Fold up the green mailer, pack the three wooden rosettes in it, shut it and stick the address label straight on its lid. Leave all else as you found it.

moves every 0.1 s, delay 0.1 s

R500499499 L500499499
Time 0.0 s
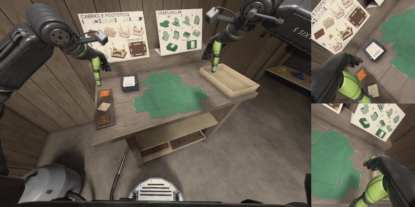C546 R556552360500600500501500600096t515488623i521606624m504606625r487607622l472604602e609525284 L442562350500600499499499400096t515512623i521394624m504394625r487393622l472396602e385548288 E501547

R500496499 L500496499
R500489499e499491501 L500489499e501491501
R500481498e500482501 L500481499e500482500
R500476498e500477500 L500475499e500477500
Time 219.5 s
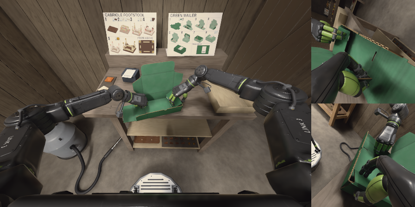C548 R532622359496600499402496479040t515517624i523571625m506572625r490541564l479539558e592558305 L477632360502591542400500503000t514467624i522457623m505454622r490456555l478458551e396574295 E500549

Rt500507499i500499499m500499499
Rt500505499i500501499m500501500r500500497l501501498
Rt500504500i500502500r500501498l500501498
R498501500500500498500t500503500m500502501r500501500l500501500
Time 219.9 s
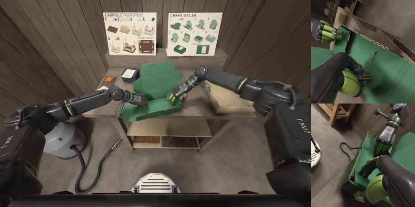C548 R532622359496600499402496479038t515518624i523570625m506571624r490541560l479540555e592558305 L477632360502591542400500503000t514467624i522457623m505454622r490456555l478458551e396574295 E500549

R498502500501500494500r500500501l500500501
R498503500502500491500t500508499i500498500m500499500
R498503500502500490500t501512498i500496499m500496499r500500499l500500499e494489503
R499503500502500492500i500496499r500501497l500501498
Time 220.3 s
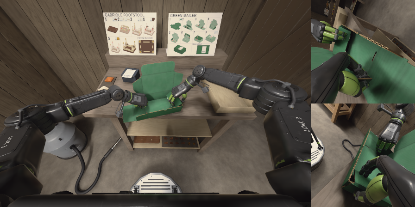C548 R533623359506600501402506479038t515518624i523571625m506572625r490541561l478540555e590555306 L477632360501591543400500503000t514467624i522456623m505454622r490456555l478458551e396574295 E500549

R500502501501500494500t501512498i500496499m500495499
R500502500501500496500i500497500r500501497l500501498
R499502500501500496500t500510499i500497500m500496499l500501498
R499502500501500496500t500510499i500497500r500501498
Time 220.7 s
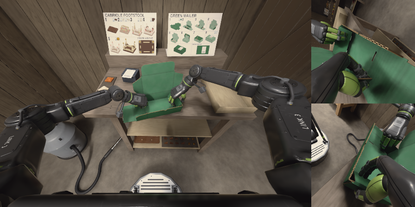C548 R534624359514599503403515479029t516523624i523567624m506568624r490542557l478542552e588553307 L477632360501591543400500503000t514467624i522457623m505454622r490456555l478458551e396574295 E500549

R500502500501500497500i500497500m500497500
R500501500501500498500t500510499i500497500m500497500
R499501500500500499500t500510498i500496499m500497499
Rt500510498i499496499m500496499
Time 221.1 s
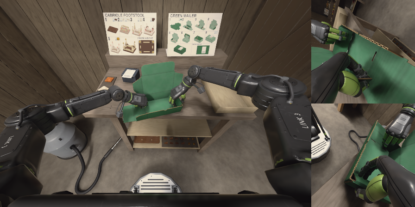C548 R534625360518598504404519479025t515525624i523564625m506566624r490543556l478542551e588553307 L477632360501590543400500503000t514467624i522457623m505454622r490456555l478458551e396574295 E500549

Rt500508499i500498500m500498500
Rt500505499m500500501
Rt499503499i500501500m500501501r500500501l501499501
R500500500500500501500t500509498i500498499m500498500r500499502l501499502
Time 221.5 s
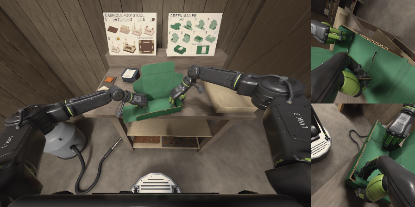C548 R534625360519598504404519479024t515525624i524563625m506565624r490543556l478542551e588553307 L477632360501590543400500503000t514467624i522457623m505454622r490456555l478458551e396574295 E500549

R501500500499500503500t501517496i499495498m499495498l501499501
R503500501499500504500t501520495i499493498m499493497r499500500
R503499501499500505500t501519495i499492498m500492497r500501499l500500499
R503500501499500505500r500501498
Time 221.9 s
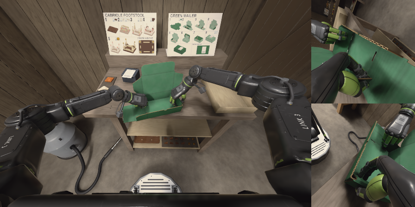C548 R535625360514599503403514479018t515529624i523562624m506563624r490542558l479541553e589554306 L477632360501590543400500503000t514467624i522457623m505454622r490456555l478458551e396574295 E500549

R503500501499500504500i499492498m500492497l500501499
R503500501499500504500i499492498
R504500501499500504500i499491497m499491497
R503500501499500503500i499490497
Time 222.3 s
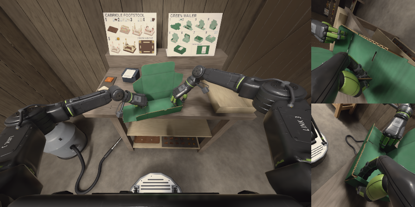C548 R536625360507600501403507479016t515532623i523562625m507563624r490543556l478542551e591557306 L477632360502590543400500503000t514467624i522456623m505454622r490456555l478458551e397574295 E500549

hold
R502500501
hold
hold
R503499500500500504500t501517494i498487495m499488495
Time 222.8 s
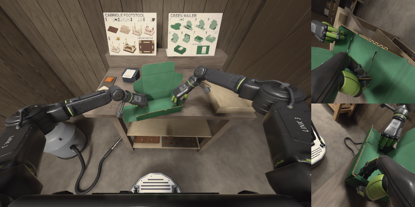C548 R536625360505600501402505479015t515533623i524562625m506563625r490543556l478542551e591557306 L477632360502590543400500503000t514467624i522456623m505454622r490456555l478458551e397574295 E500549

R504498501499500508500t503530487i497481492m499482492
R504498501498500510500t504535483i496478490m499480490
R504498501498501509500t504535483i495477490m499479489e503505498
R503498501499501506500
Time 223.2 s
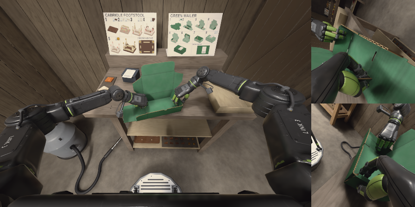C548 R537624360493600499403493479011t515535622i524560625m505562625r490543556l478542551e593560304 L477632360502591542400500503000t514467624i522456623m505454622r490456555l478458551e396574295 E500549

hold
hold
hold
R501501499500499496500t503535482
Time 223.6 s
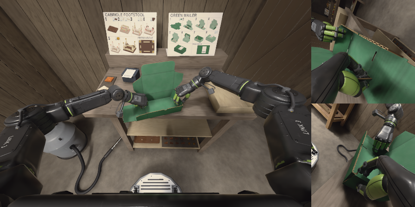C548 R537624360489599498403489480010t517534623i530558624m510560624r490543556l478542551e593560304 L477632360502591542400501503000t514467624i522456623m505454622r490456555l478458551e397574295 E500549

R500503499501499493500
R499504500502499492500
R499506500502499492500t504536482i490479490m495482491l500500499
R499510500501499494500
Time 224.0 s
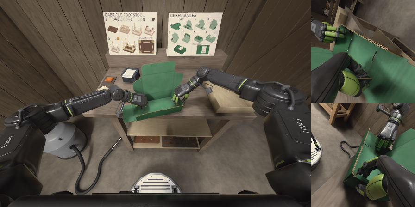C548 R536624361499600501402499479010t517533623i527558624m510559623r490543556l478542551e592558306 L477632360502590543400500503000t514467624i522456623m505454622r490456556l478458551e397574295 E500549

R500513500
R501517501t504539479i500483492m495484492
R501520502
hold
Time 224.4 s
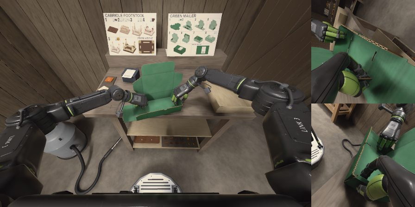C548 R536625362500600501402501479010t516533623i523557624m505559623r490543556l478542551e591558307 L477632361501590543400500503000t514467624i522456623m505454622r490456556l478458551e397574296 E500549

R501519501
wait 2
R501516500t503534484i497488495m501487494
R501513500t501526489i498491497m501491496r500501499
Rt500519494i498495499m501494498
